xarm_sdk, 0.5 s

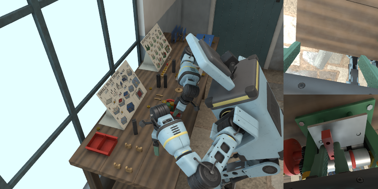R 394 89 118, 40 1 -92, -1 100 0, 13. L 378 404 200, -1 0 -100, 0 -100 0, 110. Base. Camera 134 1076 1083, 34 -71 -62, -92 -38 -7
right.set_servo_cartesian([393.6, 88.8, 118.1, -180.0, 23.8, -179.2])
right.set_gripper_position(98)
left.set_servo_cartesian([378.1, 403.8, 200.0, -179.8, 0.3, 0.1])
left.set_gripper_position(846)
base.move(0.0, 0.0, 0.0)

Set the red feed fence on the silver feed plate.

right.set_servo_cartesian([394.1, 88.7, 107.4, -180.6, 23.9, -179.5])
right.set_gripper_position(2)
left.set_servo_cartesian([378.0, 403.9, 200.0, -179.8, 0.3, 0.1])
base.move(0.0, -0.1, 0.0)
